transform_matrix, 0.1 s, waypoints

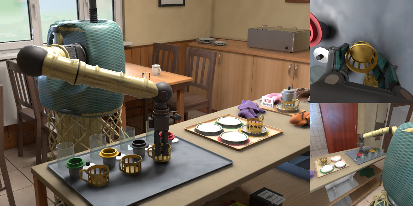R 725 -247 61, -1 0 -100, 70 -71 0, 75. Base. Camera 1636 -1311 669, -63 72 -29, 75 66 -1
matrix: 0.715 0.700 -0.006 0.725 0.700 -0.715 -0.002 -0.247 -0.006 -0.003 -1.000 0.061; gripper: 0.075
base: 0.000 0.000 0.000

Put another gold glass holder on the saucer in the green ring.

matrix: 0.718 0.696 -0.007 0.725 0.696 -0.718 -0.003 -0.243 -0.007 -0.003 -1.000 0.078; gripper: 0.070
base: 0.000 0.000 0.001
